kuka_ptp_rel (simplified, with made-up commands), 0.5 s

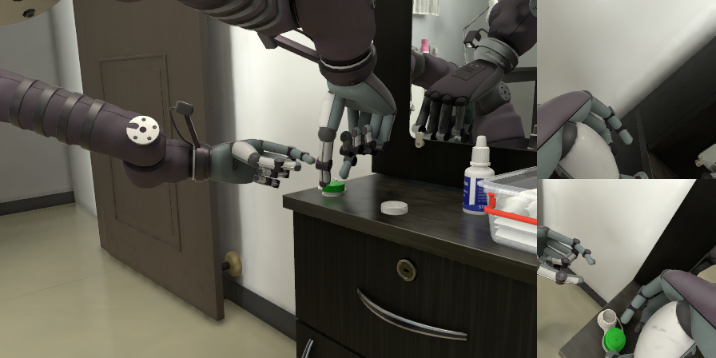R joints 62 40 75 89 -63 48 27, 684 -395 652, 1 21 -98, 100 -6 0, 21, tips 15 16 139, 15 69 140, 7 35 80, -9 32 70, -22 32 63. L joints -10 70 35 69 -18 -18 51, 767 -293 644, 10 -99 -12, -99 -10 0, 22, tips 15 -15 140, 15 -69 141, 6 -35 80, -9 -32 70, -22 -32 63. Torso joints 109. Camera 92 -680 789, 81 54 -21, 55 -84 -4

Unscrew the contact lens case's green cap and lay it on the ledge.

R: PTP_REL {A1 0.22, A2 0.23, A3 -0.81, A4 0.87, A5 -0.50, A6 -1.23, A7 0.37}
R: GRIP(21.6)
L: GRIP(22.3)
